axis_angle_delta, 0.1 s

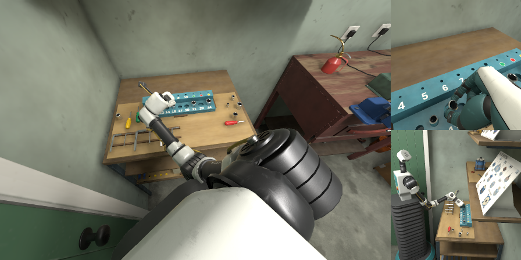R 592 -301 88, 53 10 -84, 19 -98 0, 6, tips 15 31 124, 16 60 125, 6 45 63, -10 42 56, -22 42 51. Base. Head -43 55. Camera 45 -51 658, 42 -38 -82, -68 -74 0

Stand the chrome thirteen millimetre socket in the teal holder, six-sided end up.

position: 0.2 0.1 -1.2; rotation: 0.22 -0.88 0.42 0.8; gripper: 0.0; thumb: 0.1 0.9 -0.2; index: 0.1 -0.8 -0.2; middle: 0.0 0.0 0.1; ring: 0.0 0.0 0.0; little: 0.1 0.0 0.0
base: 0.0 0.0 0.0
head: 0.1 -0.1
